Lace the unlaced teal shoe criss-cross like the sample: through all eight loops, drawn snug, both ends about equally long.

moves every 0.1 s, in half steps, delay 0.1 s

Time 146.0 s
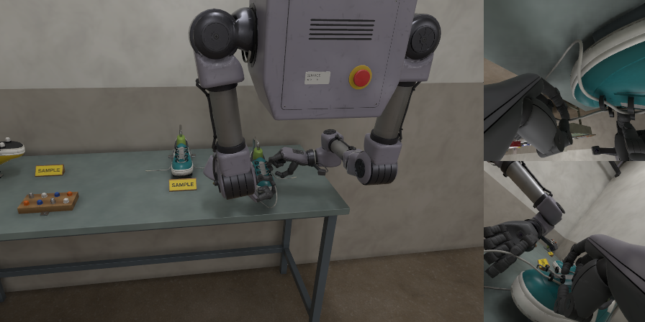C526 R527651545432574506426432501005t516532608i522562609m505544574r489540566l473538560e590606470 L531652523597482516478408533000t515461609i521450610m505455564r488458557l472461552e496605448

R493510502t500502499i500498499m500500499r500500499l500500499
R496506500t500502499i500497499m500500497r500500497l500500498
R496504500t500499500i500500501m500500501r500500501l500500501
Rt500499501i500501501r500500502
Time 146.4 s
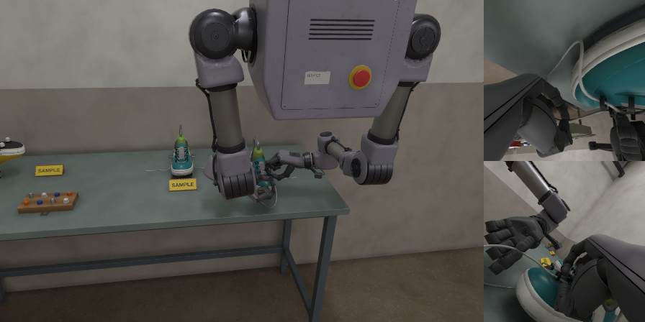C526 R526653545433574507426432501002t516534607i522559608m505544572r489540563l473538558e588606471 L531652523597482516478408533000t515461609i521450610m505455564r488458557l472461552e496605448

Rl500500502
hold
Rt499498501
Rt499500501i500498500
Rt499504501i499495500
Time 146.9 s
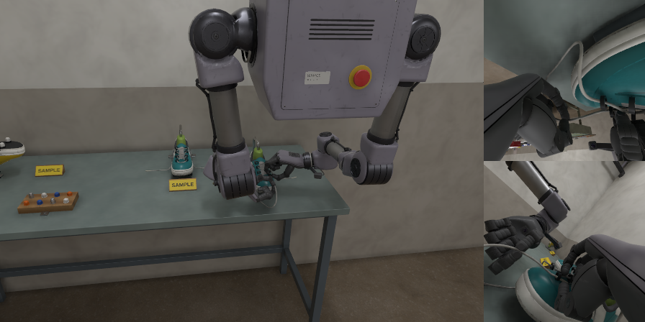C526 R526653545433574507426433501003t516534608i522560610m505543575r489540566l473537560e588606471 L531652523597482516478408533000t515461609i521450610m505455564r488458557l472461552e496605448

hold
Ri500495500 L500500500
Rt500503500i499495500
Ri499495500
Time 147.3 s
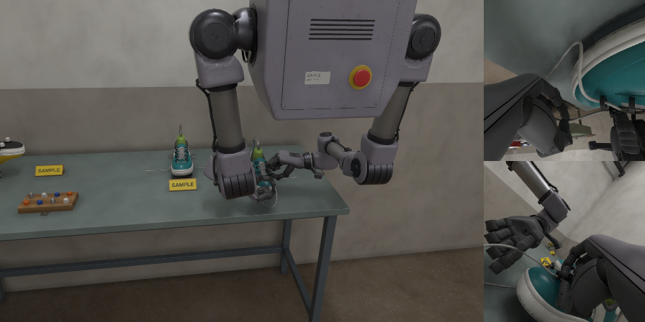C526 R526653545433574507426433501000t515538608i521554610m505543575r489540566l473537560e588606470 L531652523597482516478408533000t515461609i521450610m505455564r488458557l472461552e496605448

Rt500503500i500499500
Rt500499500i500498499
Rt501502499i500496498m500500498r500500499l500500499
Rt501505497i500493496m500500497r500500497l500500497
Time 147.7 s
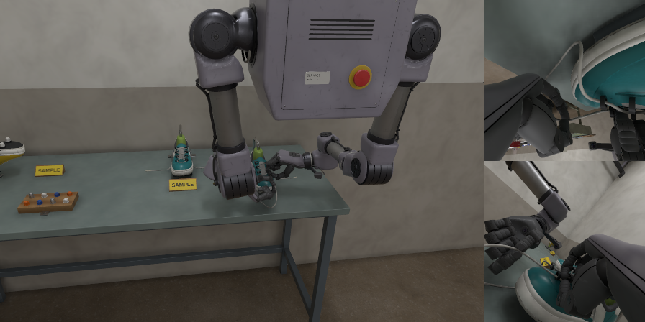C526 R526653545433574507426433501000t515538608i521552610m505543574r489540566l473537560e588606470 L531652523597482516478408533000t515461609i521450610m505455564r488458557l472461552e496605448

Rt501505498m500500497
Rm500500497r500500497
Ri500495498m500500497r500500497l500500498
Rt501503499i500496498m500500497l500500498
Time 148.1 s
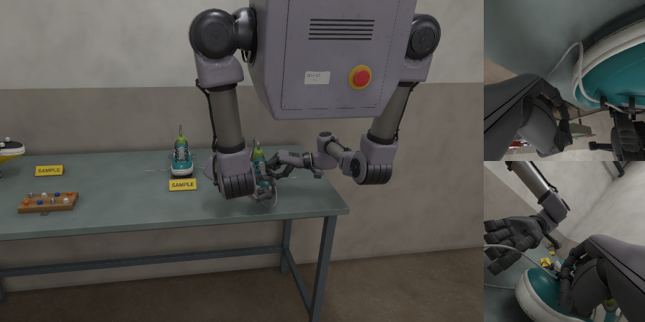C526 R525653545433574507426432501000t516539607i521551609m505543570r489540562l473537556e588606470 L531652523597482516478408533000t515461609i521450610m505455564r488458557l472461552e496605448

Rm500500497r500500497l500500498
R500502500502502501500
R503500499511510504500 L495500502
R505498498522518509500t500503499m500501499r500501499l500501499 L491500505
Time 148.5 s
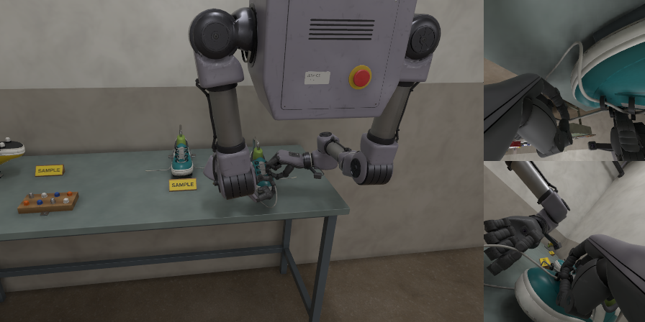C526 R526653545432573511427432501000t516539608i521551609m505543567r489540559l473537555e589606469 L530652524597482516478408533000t515461609i521450610m505455564r488458557l472461552e496605448

R508496497528522511500 L487500506
R507496498527522513500t500504498i499495497m500501498r500501499l500501499 L486498508
R506494500525520512500i500494497m500500497r500501498l500501498 L483498511
R507492503522518509500m500500497 L482498512
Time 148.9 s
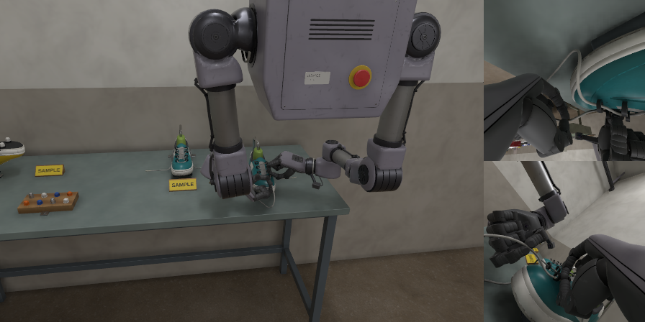C526 R527651545430562535433426498000t516539608i521551609m505544565r488542558l473539553e592606460 L527652525597482516478408533000t515461609i521450610m505455564r488458557l472461552e493605450

R508488507515514506500m500501498r500501498l500501498 L482496514
R508488507509508506500t501505498 L483496515
R504490506r500501499l500501499 L490498509
R503496503502500501500 L496500505
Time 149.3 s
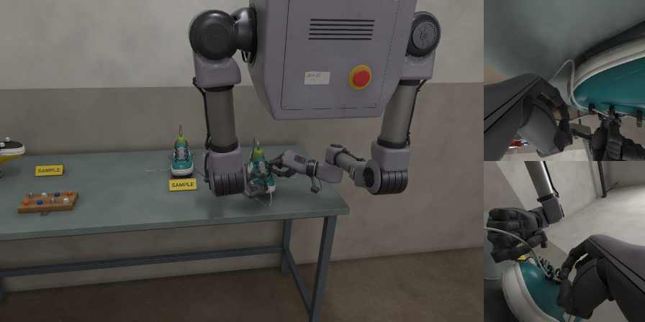C526 R528649547430557544436424496000t515539608i521551610m505545563r488543556l472540551e594606458 L524651528597482516478408533000t515461609i521450610m505455564r488458557l472461552e490606452

hold
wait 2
Lt500497498i500502498m500501502r500501502l500500502
Lt500503499i500494499m500500506r500501505l500501505
Lt500507500i501489500m500500506r500500506l501502506
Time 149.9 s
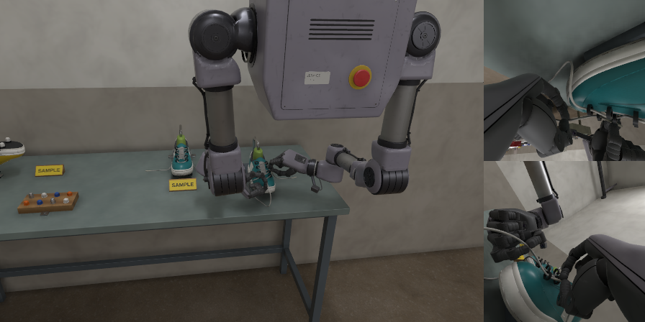C526 R528649547430557544436424496000t515539608i521551610m505545563r488543556l472540551e594606458 L524651528597482516478408533000t515461609i521450610m505456565r488458558l472461553e490606452

Lt500508500i501489500m500500506r500501506l500502506
Lt500505500m500501505r500501505
Lt500502500
Lm500500502
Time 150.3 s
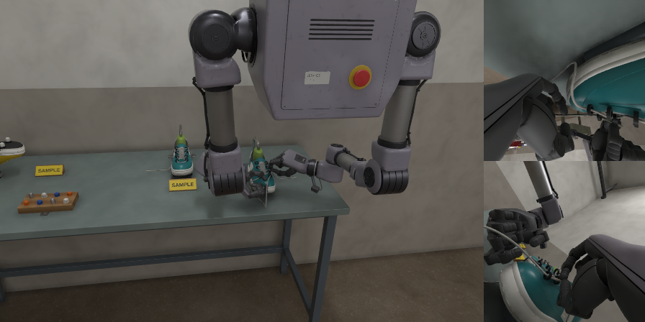C526 R528649547430557544436424496000t515539608i521551610m505545563r488543556l472540551e594606458 L524651528597482516478408533006t515468608i522438609m505457573r489460566l473463560e490606452

L498500499
L494500500
R500498500 L486502497
R501490503499496504500 L476504495
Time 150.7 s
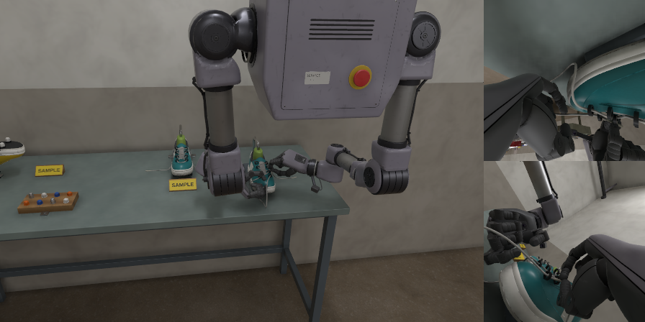C526 R528649547430557544436424496000t515539608i521551610m505545563r488543556l472540551e594606458 L523652528597482516478408533007t515469608i522438609m505456574r489460566l473463560e488606452

R505482504496490509500 L471502493504502500500
R504480506496488511500 L474482490532512491500
R503484503494486510500 L482458485560522483500i500501500
R497486501494486509500 L488452480576524481500
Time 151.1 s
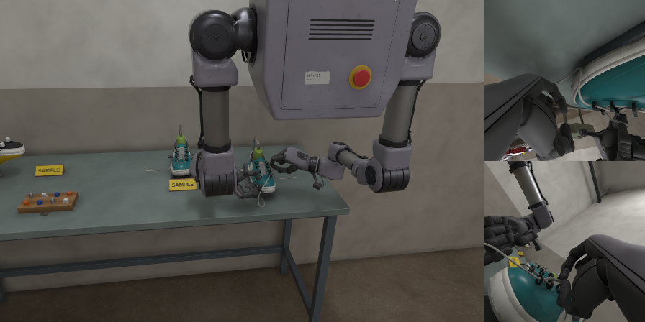C526 R529645548423553537441419494000t515539608i521551610m505545563r488543556l472540551e596606463 L518647525597474503474404514006t515469608i522438609m505456574r489460566l473463560e483606450

R496490500496488509500 L492456482579522479500
R496490500496488511500 L494460483581520480500
R496490500496488511500 L491464484581518480500
R494490500496486511500 L493470484583514481500
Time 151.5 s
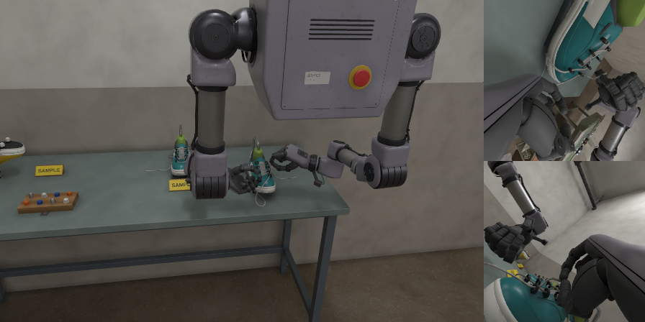C526 R527642547417548528448415491000t515539608i521551610m505545563r488543556l472540551e597606468 L516638520590468471459416464006t515469608i522439609m505456574r489460566l473463560e478606447

R494492500494486509500 L492474486582512483500
R493492502494488509500 L495478485582510483500
R494492500494488510500 L496482488584506484500
R494490500496488511500 L495486490583502485500
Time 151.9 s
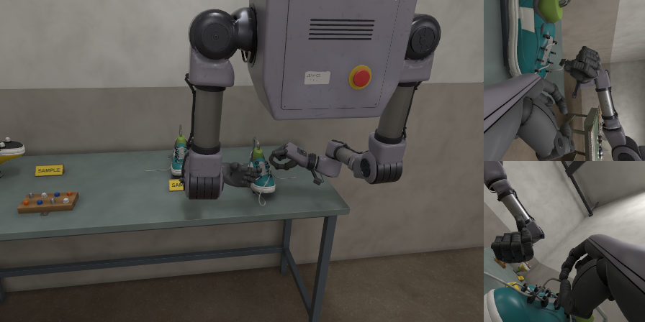C526 R526640547411542518456411490000t515539608i521551610m505545563r488543556l472540551e596606474 L514634516584483449447457427006t515469608i522439609m505456574r489460566l473463560e475606446

R494492500496488509500 L496490494582500487500
R493490502496486509500 L499492497584498488500
R493492502494486510500 L499496502584494488500
R493492502494488510500 L502498505584492490500
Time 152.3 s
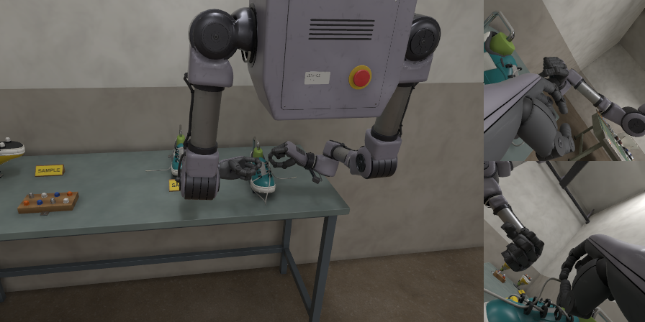C526 R524638547407536508463408489000t515539608i521551610m505545563r488543556l472540551e594605481 L514633515585508448447512416006t515469608i522439609m505456574r489460566l473463560e473606446

R494492500496488509500 L503500508585490492500
R494492500496488509500 L504502512582486494500
R494490500496486511500 L504504517584482494500
R494490500494486510500 L506504522583480496500
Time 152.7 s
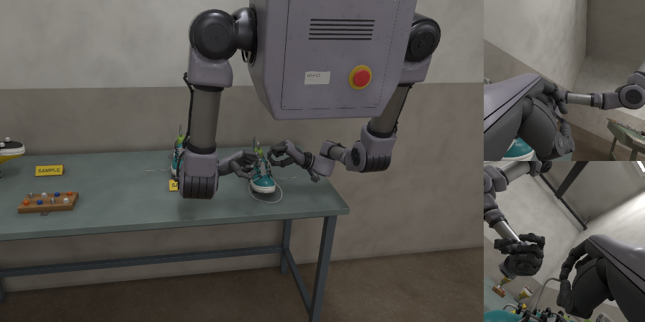C526 R523636546404529498472405489000t515539608i521551610m505545563r488543556l472540551e592603487 L515634519590531469457562435006t515469608i522439609m505456574r489460566l473463560e472605447

R493492502494488509500 L508504524581478497500
L508504529581476497500
L507504531580474499500
L508502535579470501500
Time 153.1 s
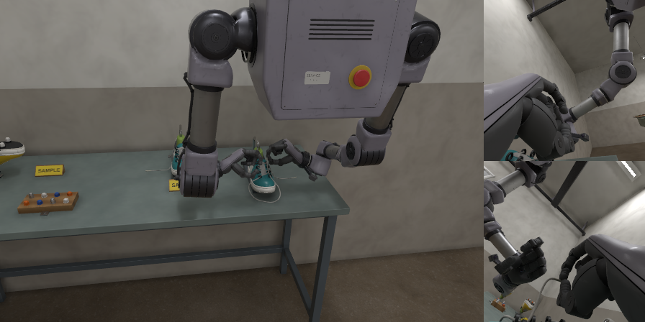C526 R522635546403525492476403490000t515539608i521551610m505545563r488543556l472540551e590602492 L517635526593537507466591475006t515469608i522439609m505456574r489460566l473463560e472605449

Rt503505498i500494496m500500499 L509502538577466502500
L511504543576464504500
L513506544571466506500
L510504530545476505500
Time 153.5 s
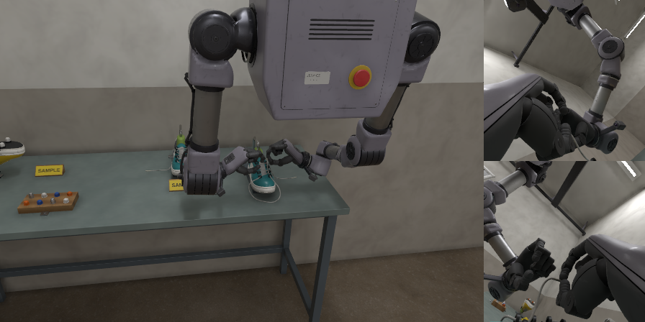C526 R522635546403525492476403490000t516539608i521551610m505545562r488543556l472540551e590602492 L519636536585524547464592518006t515469608i522439609m505456574r489460566l473463560e475605453

L503502510516490502500
hold
hold
hold
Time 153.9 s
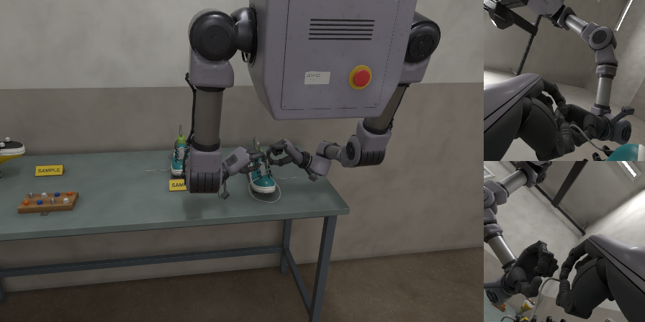C526 R522635546403525492476403490000t516539608i521551610m505545562r488543556l472540551e590602492 L519636538583521552463590523006t515469608i522439609m505456574r489460566l473463560e475605453

hold
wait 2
L505500509499514502500
L511500515497528503500
L513500520496534505500
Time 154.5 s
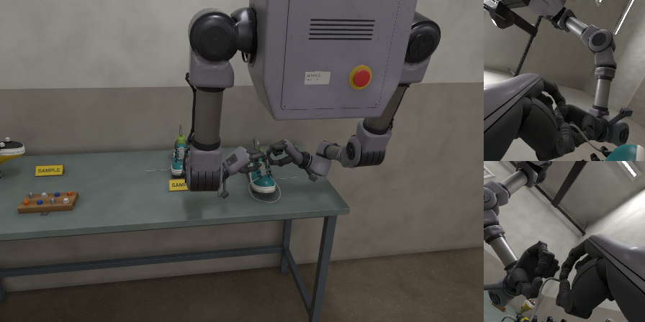C526 R522635546403525492476403491000t516539608i521551610m505545562r488543556l472540551e590602491 L520636539587522544464590526006t515469608i522439609m505456574r489460566l473463560e475605460

L515502517495532507500
L515504510496520505500
L518504509
R501500498 L514504503
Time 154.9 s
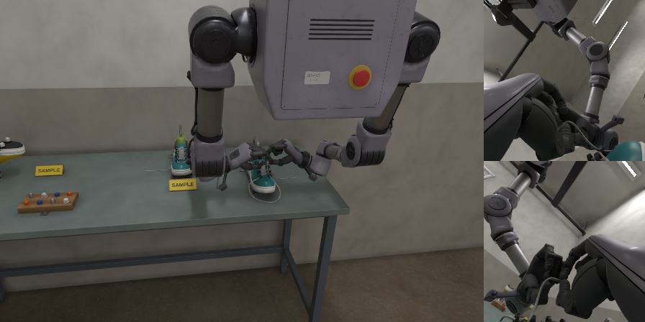C526 R522635546403525492476403490000t516539608i521551610m505545562r488543556l472540551e590602492 L524637541592526530466589529006t515469608i522439609m505456574r489460566l473463560e477602470

L508502501500500500500
L504500501
hold
hold
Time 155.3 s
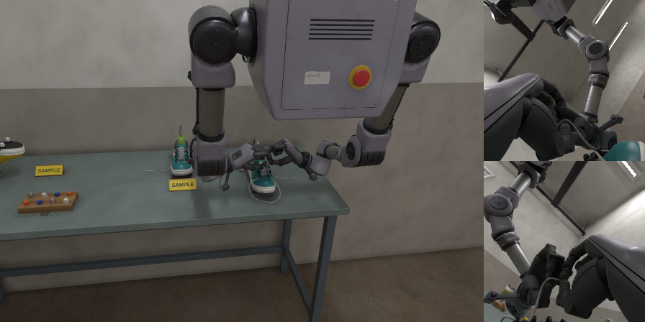C526 R522635546403525492476403490000t516539608i521551610m505545562r488543556l472540551e590602491 L525637542592526530466589529006t515469608i522439609m505456574r489460566l473463560e478602471

hold
Lt500497500i500503500
Lt500495500i499505500
hold
Lt500496500i499505500
Li499505500
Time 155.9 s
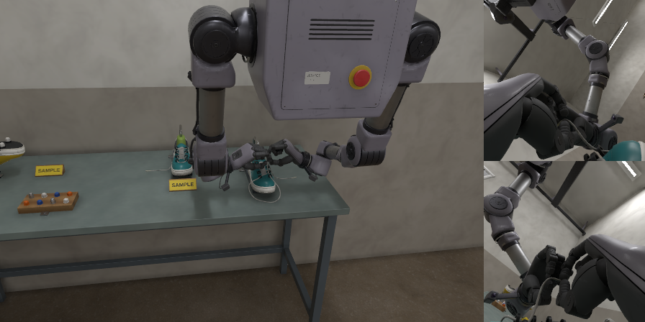C526 R522635546403525492476403490000t516539608i521551610m505545562r488543556l472540551e590602491 L525637542592526530466589529000t515464608i522444609m505456574r489460566l473463560e478602471

Lt500497500i499505500
Lt500497500i499505500
Lt500496500i499505499
Lt500495500i499505499
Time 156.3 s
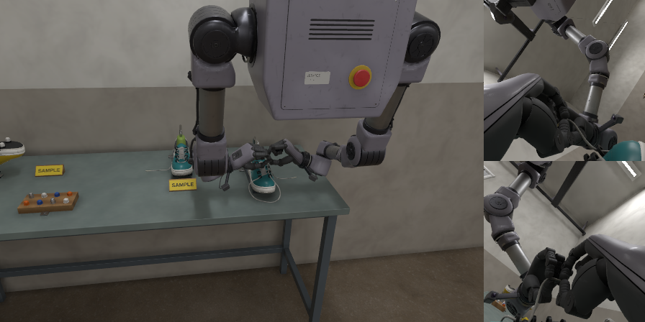C526 R522635546403525492476403490000t516539608i521551610m505545562r488543556l472540551e590602491 L525637542592526530466589529000t515462609i521449610m505456574r489460566l473463560e478602471

Lt500495499i500505498
Lt500498499i500502499
Lt501496497i500504497m500500498r500500498l500500498
Lm500500497r500500497
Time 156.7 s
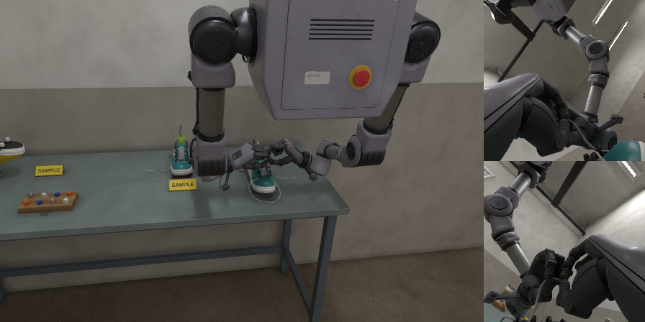C526 R522635546403525492476403490000t516539608i521551610m505545562r488543556l472540551e590602491 L525637541592526530466590529000t515461609i521450610m505456574r489460566l473463560e478602471

Lm500500497l500500497
Lm500500497r500500497
Lm500500497r500500497l500499498
hold
